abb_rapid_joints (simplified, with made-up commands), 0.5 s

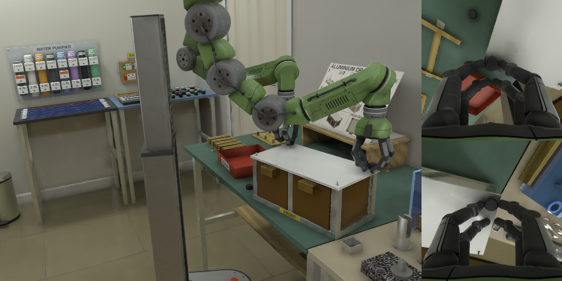R joints 23 18 20 77 113 156 133, 520 -382 177, 0 0 -100, 74 -68 0, 21, tips 18 -19 147, 18 18 147, -18 12 145, -18 -11 145. L joints -47 -30 85 49 132 131 -130, 342 -82 176, 0 0 -100, -64 -77 0, 21, tips 19 19 146, 18 -19 146, -18 -8 143, -18 8 143. Torso joints 834. Base. Camera 35 -1417 621, 3 95 -30, 100 -5 -6
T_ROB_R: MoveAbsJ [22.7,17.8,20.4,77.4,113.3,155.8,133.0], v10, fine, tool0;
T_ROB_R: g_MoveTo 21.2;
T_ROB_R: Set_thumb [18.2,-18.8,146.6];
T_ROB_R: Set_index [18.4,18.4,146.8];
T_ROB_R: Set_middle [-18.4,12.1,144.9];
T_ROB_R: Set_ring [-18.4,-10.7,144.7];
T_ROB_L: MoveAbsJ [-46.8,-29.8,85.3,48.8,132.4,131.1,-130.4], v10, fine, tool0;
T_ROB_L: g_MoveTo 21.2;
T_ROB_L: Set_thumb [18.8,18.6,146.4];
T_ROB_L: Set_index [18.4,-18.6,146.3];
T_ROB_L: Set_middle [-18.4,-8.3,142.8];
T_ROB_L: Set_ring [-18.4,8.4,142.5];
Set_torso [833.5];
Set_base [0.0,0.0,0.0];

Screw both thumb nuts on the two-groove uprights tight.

T_ROB_R: MoveAbsJ [22.8,16.0,24.0,75.5,114.8,154.0,133.2], v30, fine, tool0;
T_ROB_R: g_MoveTo 27.0;
T_ROB_R: Set_thumb [18.2,-21.3,146.6];
T_ROB_R: Set_index [18.4,22.0,147.1];
T_ROB_R: Set_middle [-18.4,13.1,144.2];
T_ROB_R: Set_ring [-18.4,-11.8,143.9];
T_ROB_L: MoveAbsJ [-46.9,-28.0,81.0,53.4,130.1,134.5,-131.6], v40, fine, tool0;
T_ROB_L: g_MoveTo 27.7;
T_ROB_L: Set_thumb [18.8,21.6,146.5];
T_ROB_L: Set_index [18.4,-22.1,146.6];
T_ROB_L: Set_middle [-18.4,-12.9,143.8];
T_ROB_L: Set_ring [-18.4,11.6,143.5];
Set_base [0.0,-0.2,0.0];
